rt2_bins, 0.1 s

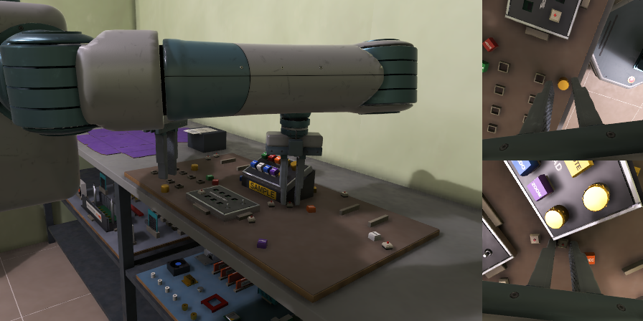R 615 -105 38, 0 0 -100, 79 -62 0, 22. L 417 158 72, 0 0 -100, -89 -46 -1, 30. Base. Camera -46 -742 397, 60 75 -28, 79 -61 3

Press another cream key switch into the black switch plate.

0 128 128 127 128 128 128 211 128 128 128 128 128 128 196 128 128 128
